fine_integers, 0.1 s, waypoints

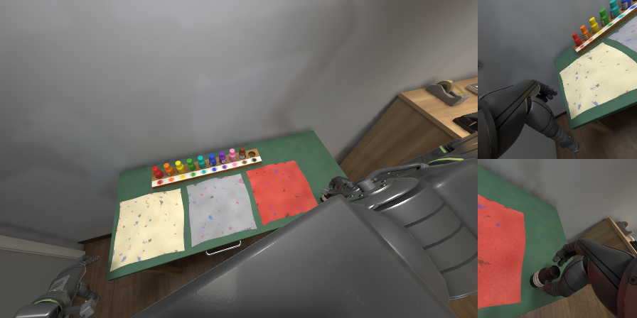R 193 -483 879, 0 0 -100, 62 -79 0, 39, tips 12 13 105, 20 65 105, 5 65 105, -8 34 55, -18 33 50. L 299 301 938, 0 0 -100, -100 0 0, 81, tips 13 10 103, 18 -89 104, 3 -90 105, -11 -90 102, -24 -88 86. Base. Head -28 55. Camera 114 -35 1500, 51 -27 -82, -47 -88 0
19288,-48269,87862,-29674,-10277,6,3921,1244,1349,10456,1958,6528,10534,499,6533,10541,-826,3416,5522,-1795,3280,4993,29895,30104,93798,22199,-22211,13,8060,1271,1039,10329,1773,-8907,10424,333,-8957,10524,-1053,-9010,10210,-2367,-8790,8573,0,0,0,-4896,9584

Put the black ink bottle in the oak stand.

19324,-48180,87539,-29682,-10279,25,3915,1254,1329,10454,1956,6545,10535,496,6539,10538,-831,3423,5469,-1776,3290,4995,29952,30142,93764,22229,-22212,-25,8060,1271,1039,10329,1773,-8907,10424,333,-8957,10524,-1054,-9010,10210,-2367,-8790,8573,6,-19,0,-5072,9539
